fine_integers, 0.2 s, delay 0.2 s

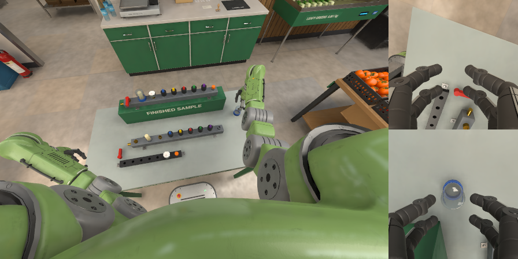R 602 -426 925, 0 0 -100, -100 9 0, 50, tips 18 -33 146, 18 33 147, -18 33 147, -18 -33 147. L 354 527 972, 0 0 -100, 96 29 0, 33, tips 18 24 147, 18 -25 147, -18 -24 147, -18 24 147. Base. Head -10 62. Camera 98 -11 1632, 46 -8 -88, -18 -98 0
60250,-42596,92479,21244,-23135,-91,4974,1843,-3288,14636,1842,3287,14662,-1842,3291,14655,-1842,-3291,14650,35380,52724,97192,18689,25196,-11,3307,1832,2441,14684,1842,-2466,14690,-1842,-2433,14658,-1842,2401,14651,0,0,0,-1793,10795

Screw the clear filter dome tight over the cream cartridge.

60255,-42719,91933,21251,-23122,3,4970,1843,-3293,14633,1842,3295,14656,-1842,3301,14649,-1842,-3298,14644,35418,52733,97178,18694,25195,-12,3333,1832,2449,14682,1842,-2500,14685,-1842,-2443,14653,-1842,2356,14618,-3,2,2,-1808,10784
